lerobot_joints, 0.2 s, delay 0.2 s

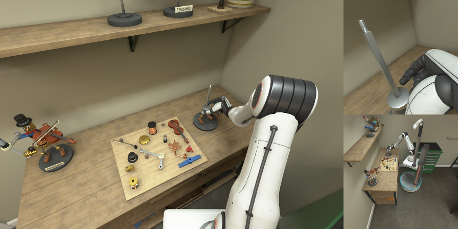R joints 21 37 108 109 41 -91, 765 -72 123, 40 66 -64, 86 -52 1, 51, tips 21 17 176, 21 116 178, 9 62 103, -14 58 91, -30 55 82. Torso joints 534. Base. Head 0 45. Camera 23 156 803, 71 0 -71, 0 -100 0
{"j1.pos": 20.9, "j2.pos": 36.6, "j3.pos": 107.8, "j4.pos": 108.7, "j5.pos": 40.6, "j6.pos": -91.3, "grip.pos": 37, "thumb_x.pos": 21.5, "thumb_y.pos": 16.5, "thumb_z.pos": 176.5, "index_x.pos": 21.4, "index_y.pos": 115.7, "index_z.pos": 178.4, "middle_x.pos": 9.0, "middle_y.pos": 62.2, "middle_z.pos": 103.4, "ring_x.pos": -14.2, "ring_y.pos": 57.9, "ring_z.pos": 90.8, "little_x.pos": -30.5, "little_y.pos": 55.2, "little_z.pos": 82.2, "t1.pos": 534.4, "forward.pos": 0.0, "left.pos": 0.0, "turn_left.pos": 0.0, "pan.pos": -0.1, "tilt.pos": 45.1}

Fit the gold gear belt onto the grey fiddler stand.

{"j1.pos": 18.6, "j2.pos": 28.1, "j3.pos": 108.7, "j4.pos": 104.8, "j5.pos": 29.4, "j6.pos": -77.9, "grip.pos": 38, "thumb_x.pos": 21.6, "thumb_y.pos": 16.3, "thumb_z.pos": 176.5, "index_x.pos": 21.4, "index_y.pos": 115.7, "index_z.pos": 178.4, "middle_x.pos": 9.0, "middle_y.pos": 62.2, "middle_z.pos": 105.4, "ring_x.pos": -14.3, "ring_y.pos": 57.4, "ring_z.pos": 93.5, "little_x.pos": -29.5, "little_y.pos": 55.2, "little_z.pos": 84.2, "t1.pos": 534.5, "forward.pos": 0.0, "left.pos": 0.0, "turn_left.pos": 0.0, "pan.pos": 0.0, "tilt.pos": 45.0}
